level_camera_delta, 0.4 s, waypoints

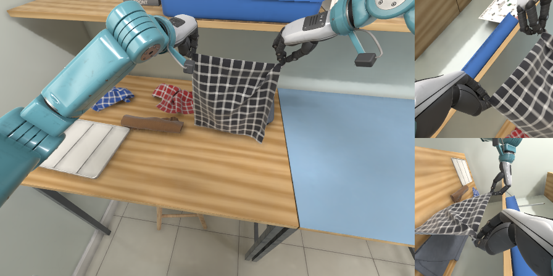R 208 228 481, 8 83 55, -96 -9 28, 0, tips 17 41 123, 21 56 125, 4 56 125. L -46 226 506, 8 84 54, -37 53 -76, 0, tips 14 -44 123, 20 -55 125, 4 -52 123. Base. Head 9 49. Camera 1331, 0 75 66, 100 0 0

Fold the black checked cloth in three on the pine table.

R495530464494501502500t499506498i500494498m500497499 L493528458493500501500t502486495i500512495m500503499 B500500500
